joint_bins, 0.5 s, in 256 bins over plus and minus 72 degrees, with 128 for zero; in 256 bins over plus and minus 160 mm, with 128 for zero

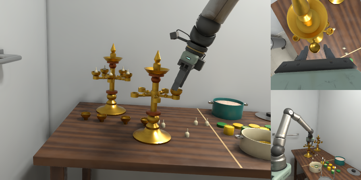R joints -6 16 -32 115 36 42 108, 515 -129 204, 32 14 -94, 39 -92 0, 54. Torso joints 480. Base. Camera -4 566 376, 71 -67 -23, -68 -73 5

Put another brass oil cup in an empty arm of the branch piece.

154 146 138 96 147 156 87 134 128 128 128 128
